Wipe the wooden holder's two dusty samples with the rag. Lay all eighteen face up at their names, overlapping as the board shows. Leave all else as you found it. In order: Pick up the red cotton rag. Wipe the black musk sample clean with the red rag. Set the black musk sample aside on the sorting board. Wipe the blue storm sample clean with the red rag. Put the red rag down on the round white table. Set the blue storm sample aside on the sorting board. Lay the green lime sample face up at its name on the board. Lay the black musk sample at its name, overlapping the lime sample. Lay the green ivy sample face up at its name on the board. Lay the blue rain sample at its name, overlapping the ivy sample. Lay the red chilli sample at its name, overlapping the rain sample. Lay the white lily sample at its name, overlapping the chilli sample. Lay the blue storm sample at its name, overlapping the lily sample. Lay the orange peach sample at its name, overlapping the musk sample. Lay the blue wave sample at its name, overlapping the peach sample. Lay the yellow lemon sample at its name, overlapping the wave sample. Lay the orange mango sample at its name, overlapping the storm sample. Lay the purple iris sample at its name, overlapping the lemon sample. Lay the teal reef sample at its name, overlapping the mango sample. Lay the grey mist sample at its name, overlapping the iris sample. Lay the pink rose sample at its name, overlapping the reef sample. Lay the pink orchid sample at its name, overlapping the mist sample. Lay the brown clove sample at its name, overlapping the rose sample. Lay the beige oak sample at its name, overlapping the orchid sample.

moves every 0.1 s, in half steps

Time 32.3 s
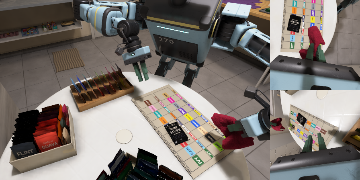C541 R509612394529585455415544528019e437562472 L580616334483587546594499535011e638582367

R420498597526436528500
R420498599526434524500e474498560
R418498597525432518500e479496555
R420498597525432514500
R424502593525436509500
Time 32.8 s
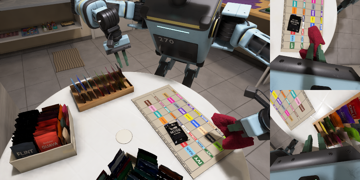C541 R487611421525596493406523477019e430562489 L580616334483587546594499535011e638582367

R437510582522444505500
R461526556516462503500
R482536533510480501500
R495530516506492500500
R498516506
